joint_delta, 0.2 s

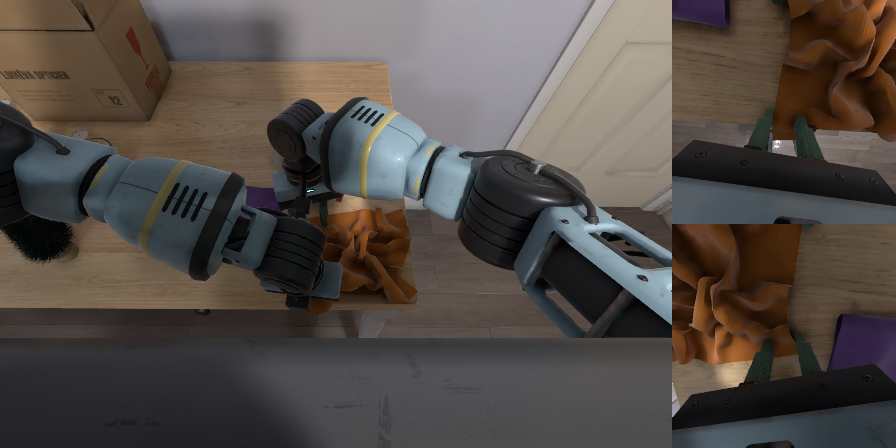R joints 90 -6 -85 52 73 -89 -137, 506 45 789, -16 -5 -99, -25 97 -1, 31. L joints 104 19 -115 117 59 -71 98, 365 45 789, 16 -3 -99, -14 -99 1, 31. Torso joints 439. Base. Head 0 58. Camera 164 0 1336, 53 0 -85, 0 -100 0

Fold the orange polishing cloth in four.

R494497497491496508494500 L490499497493491505499500
